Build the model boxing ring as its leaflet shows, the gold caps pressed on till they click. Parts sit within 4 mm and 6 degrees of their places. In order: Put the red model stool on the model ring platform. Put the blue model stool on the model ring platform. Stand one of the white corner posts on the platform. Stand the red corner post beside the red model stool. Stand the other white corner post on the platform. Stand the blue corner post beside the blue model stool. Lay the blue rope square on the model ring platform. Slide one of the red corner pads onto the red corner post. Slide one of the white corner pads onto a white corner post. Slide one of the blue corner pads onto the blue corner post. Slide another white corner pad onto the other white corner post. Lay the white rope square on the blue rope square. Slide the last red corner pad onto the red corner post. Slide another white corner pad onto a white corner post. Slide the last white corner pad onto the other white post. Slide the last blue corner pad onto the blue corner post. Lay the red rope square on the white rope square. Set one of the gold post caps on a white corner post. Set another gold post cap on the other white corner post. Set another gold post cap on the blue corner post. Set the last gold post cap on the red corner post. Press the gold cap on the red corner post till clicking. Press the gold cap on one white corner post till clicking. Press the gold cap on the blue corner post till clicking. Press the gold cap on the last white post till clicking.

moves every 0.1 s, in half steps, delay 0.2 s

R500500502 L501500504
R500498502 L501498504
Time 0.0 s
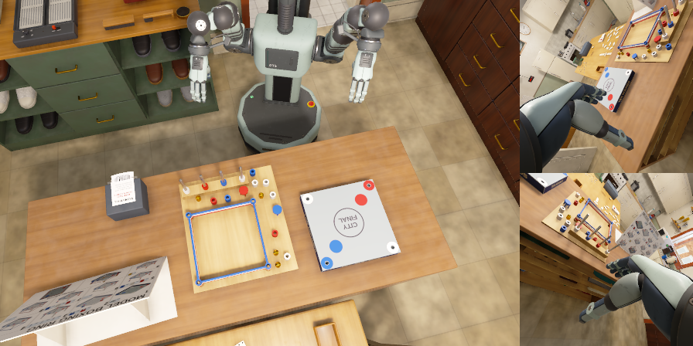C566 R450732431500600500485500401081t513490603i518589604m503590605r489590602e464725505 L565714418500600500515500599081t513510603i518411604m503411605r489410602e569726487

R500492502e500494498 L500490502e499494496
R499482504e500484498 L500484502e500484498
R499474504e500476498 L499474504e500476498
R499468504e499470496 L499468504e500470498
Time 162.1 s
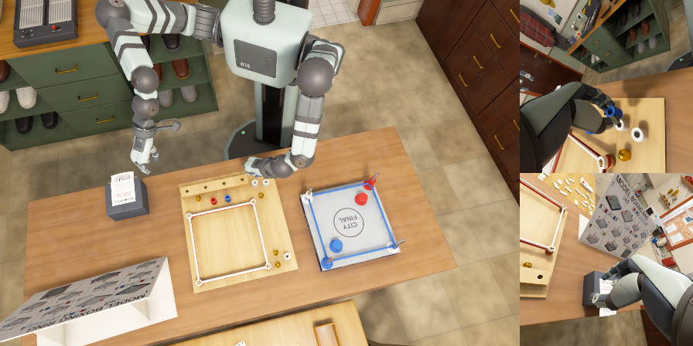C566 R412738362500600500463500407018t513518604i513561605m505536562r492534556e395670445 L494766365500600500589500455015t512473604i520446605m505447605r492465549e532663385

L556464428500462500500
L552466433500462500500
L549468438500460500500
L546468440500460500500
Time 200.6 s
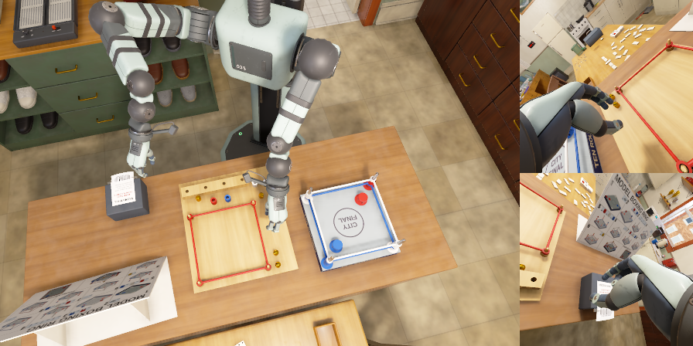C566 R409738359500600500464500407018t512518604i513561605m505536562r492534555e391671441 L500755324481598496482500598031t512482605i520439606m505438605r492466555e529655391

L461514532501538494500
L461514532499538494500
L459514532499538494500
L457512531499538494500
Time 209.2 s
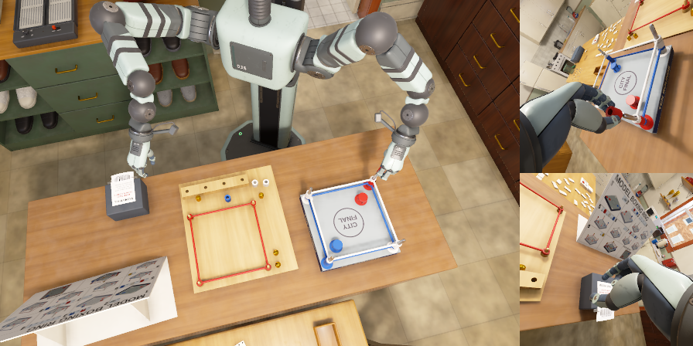C566 R410738359500600500464500407018t512518604i513561605m505536562r492534555e391672441 L589743360499600500533500595014t513474604i519447605m505448605r492464547e561648403

hold
L497506507500500502500
L496512509501500506500e505512485
L497516507e504516477
L499518504e501516475
L499520504e505514481
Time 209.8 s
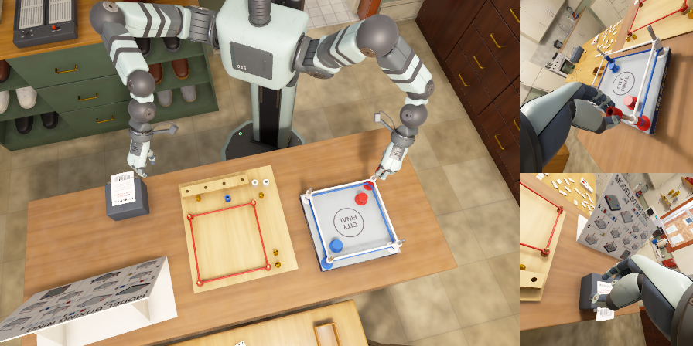C566 R410738359500600500464500407018t512518604i513561605m505536562r492534555e391672441 L588745361497600501533500595014t513474604i519447605m505448605r492464547e562649402

L499522504e509514484
L500524502
L500528502t500490497
L499532504
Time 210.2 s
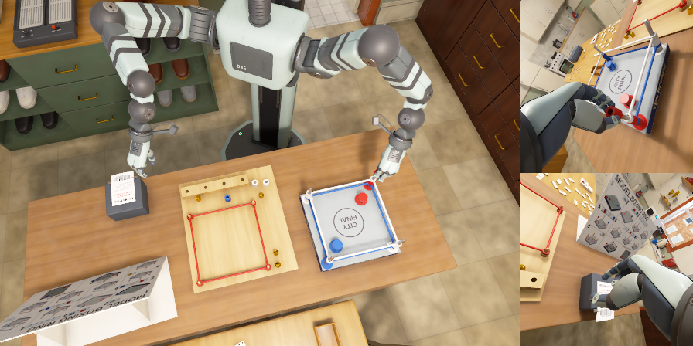C566 R410738359500600500464500407018t512518604i513561605m505536562r492534555e391672441 L588749361497600501533500595014t513474604i519447605m505448605r492464547e563652398

L499530504
L498522502
L498512502
L501504504
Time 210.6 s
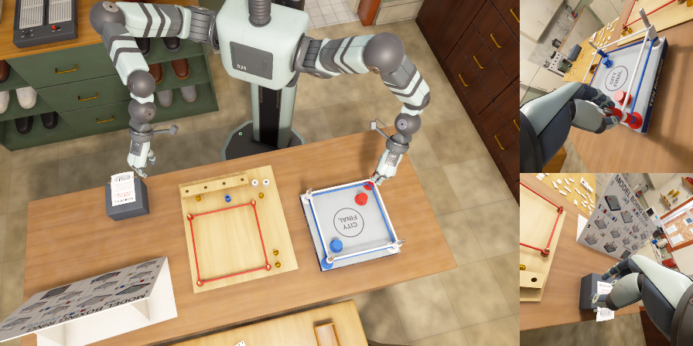C566 R410738359500600500464500407018t512518604i513561605m505536562r492534555e391672441 L588756361497600501533500595014t512474604i519448605m505448605r492464547e567656395

L501500504
hold
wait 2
Le509492515
Le517486527
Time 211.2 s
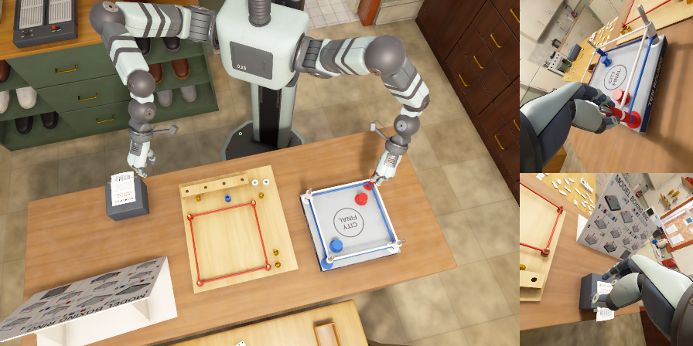C566 R410738359500600500464500407018t512518604i513561605m505536562r492534555e391672441 L588757361497600501533500595014t512474604i519448605m505448605r492464547e568657395

Lt501493498i500505499m500502499e517488525
L498500502t500498500i500501500m500501500
Lt500501500i500499500m500499500e495504493
hold
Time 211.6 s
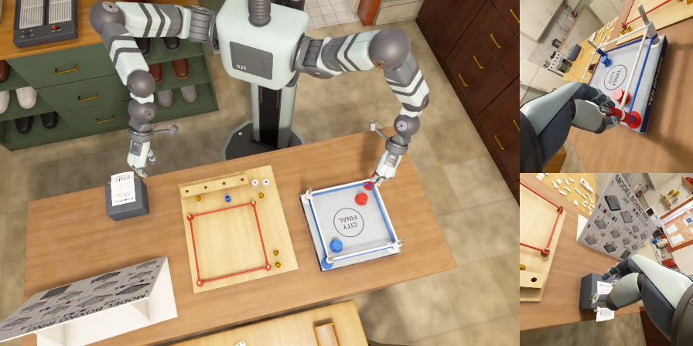C566 R410738359500600500464500407018t512518604i513561605m505536562r492534555e391671441 L588757361497600501533500595014t512474604i520447605m505448605r492464547e571655399

Lt500501500i499499500m500499500e489508484
Lt500501500i500499500m500499500
Lt500503500i500496500m500496500
L499496504t501507500i500493500m500492500r500501503
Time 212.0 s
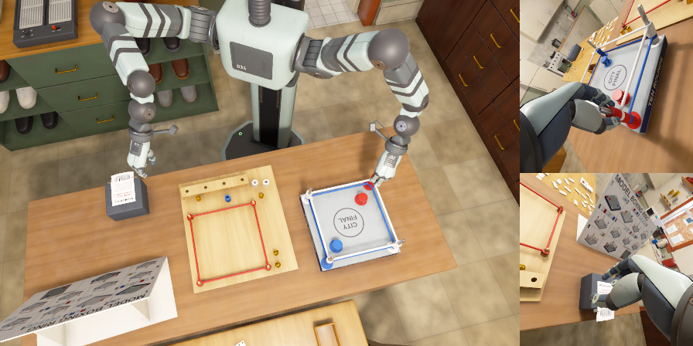C566 R410738359500600500464500407018t512518604i513561605m505536562r492534555e391672441 L588757361497600501533500595017t512476605i519446606m505446605r492464547e569656397

L499492504t501507500i500493500r500502505
L498482502r500502506
L498472500r500501505
L498456498r500500504
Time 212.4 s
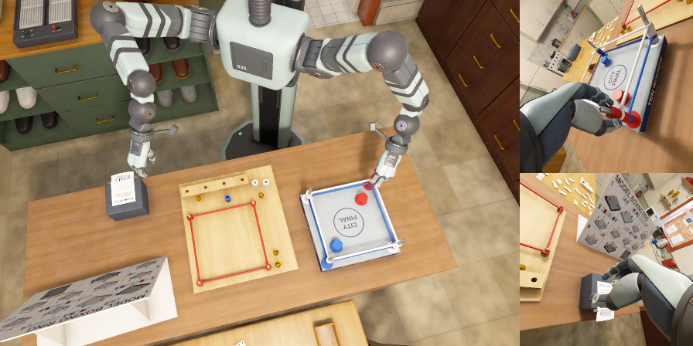C566 R410738359500600500464500407018t512518604i513561605m505536562r492534555e391672441 L588757361497600501533500595029t512481605i520440606m506440605r492465549e569655397

L494444491500498500500
L482442469500496500500
L469450445498496500500
L457464425500494500500
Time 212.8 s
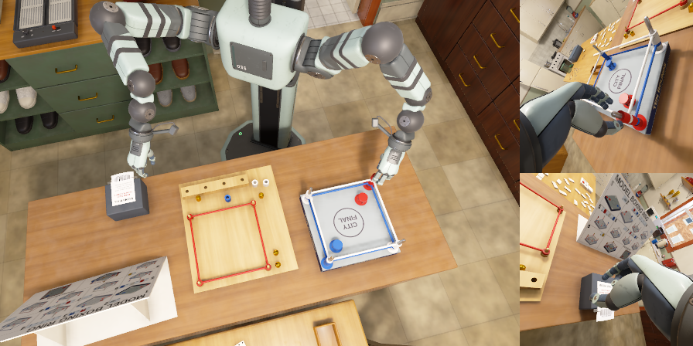C566 R410738359500600500464500407018t512518604i513561605m505536562r492534555e391672441 L587747359497600501532500595033t513483605i520438606m506438605r492466555e562650401

L449476412500492500500
L444490409500490498500
L440502410498488498500
L437510412498484500500
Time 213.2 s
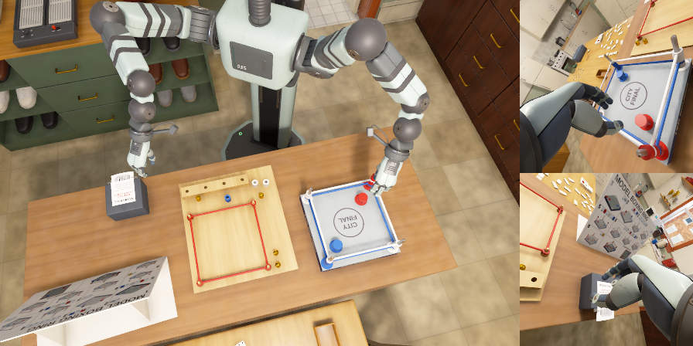C566 R410738359500600500464500407018t512518604i513561605m505536562r492534555e391672441 L578741342497600501527500596033t513483605i520438606m506438605r492466555e551650397

L433516417498482500500
L428518422498480500500
L421520429500478498500
L414522441500474498500
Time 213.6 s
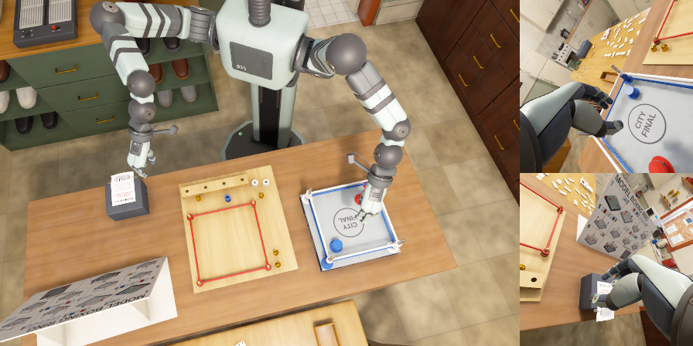C566 R410738359500600500464500407018t512518604i513561605m505536562r492534555e391672441 L567743326497600500517500598033t513483605i520438606m506438605r492466555e543654392

L406526455500470498500
L402528476500466498500
L400530499500464498500
L405534526498466500500e419516525
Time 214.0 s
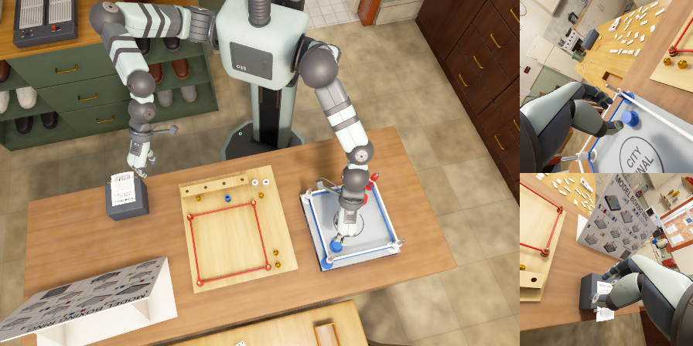C566 R410738359500600500464500407018t512518604i513561605m505536562r492534555e391671441 L546749311499600500496500600033t513483605i520438606m506438605r492466555e522661388

L411538547498468500500e445502531
L421538564500472500500e463492531
L429536575502474498500e475490529
L436532583500478498500e484488525
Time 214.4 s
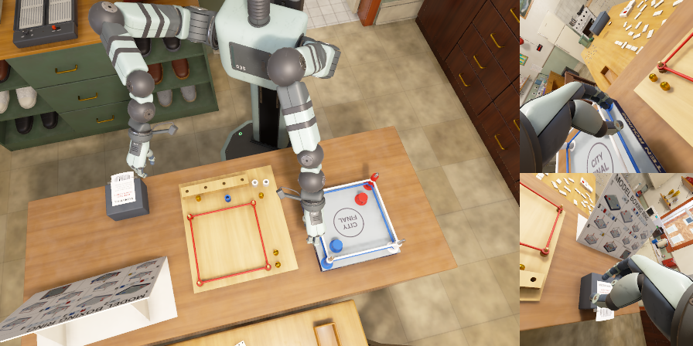C566 R409738359500600500464500407018t512518604i513561605m505536562r492534555e391671441 L528755315499600500475500597033t513483605i520438606m506438605r492466555e511662393

L439530589500482500500e492490522
L445526594502484500500e497492515
L449524597502486500500e498494509
L453524598500488500500e498498500
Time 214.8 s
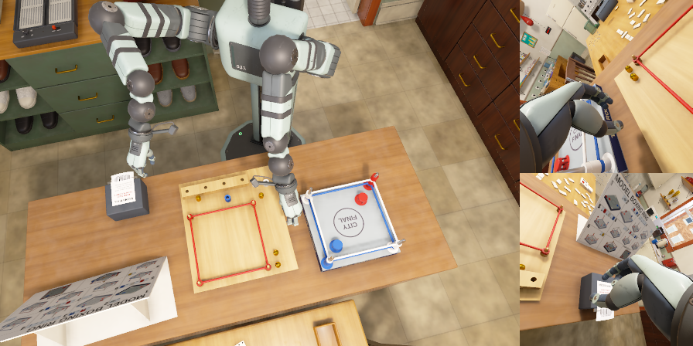C566 R409738359500600500464500407018t512518604i513561605m505536562r492534555e391671441 L514763332500600500459500591033t513483605i520438606m506438605r492466555e507659399

L457524598500490500500e497506494
L464520590500492500500e496510491
L470514577500494500500e494512491
L480510557502496500500e494512491
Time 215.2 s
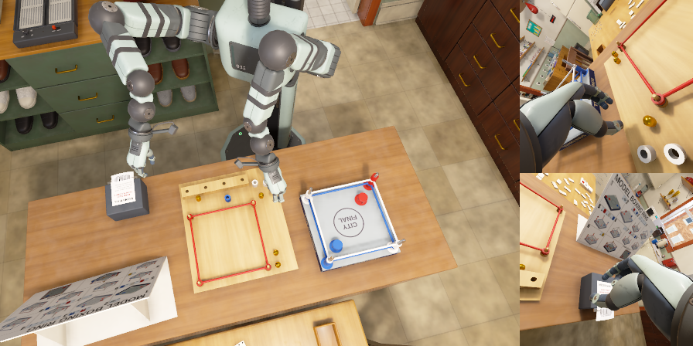C566 R409738359500600500464500407018t512518604i513561605m505536562r492534555e391671441 L504768352500600500451500587033t513483605i520438606m506438605r492466555e506658400

L489508537e497510493
Le499506494
L501500506
hold
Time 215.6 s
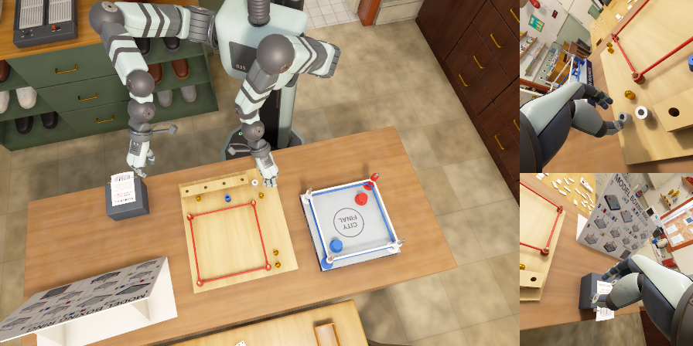C566 R409738359500600500464500407018t512518604i513561605m505536562r492534555e391672441 L498771365501600500448500586033t513483605i520438606m506438605r492466555e505661399

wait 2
L502502500
L504512499498500502500e504516479
L507522497e507526464
L507526497e500528469
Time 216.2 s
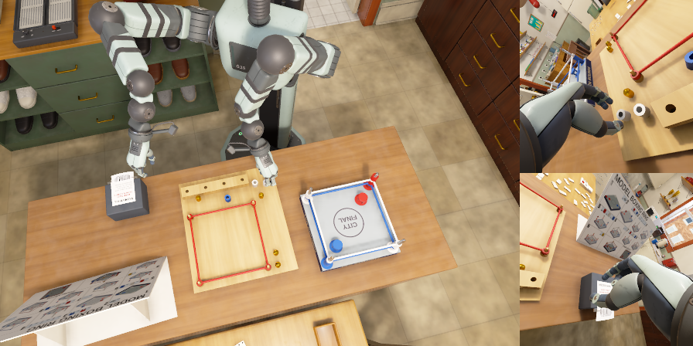C566 R409738359500600500464500407018t512518604i513561605m505536562r492534555e391672441 L499771365500600500448500586033t513483605i520438606m506438605r492466555e505661398

L504526499e492526479
L502526502e492528481
L503524504e496528478
L503514504e497518486
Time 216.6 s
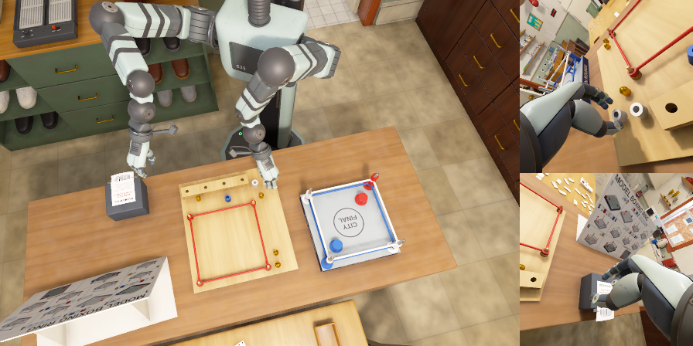C566 R409738359500600500464500407018t512518604i513561605m505536562r492534555e391672441 L499777364500600500448500586033t513483605i520438606m506438605r492466555e505667393

Le499508494
hold
hold
hold
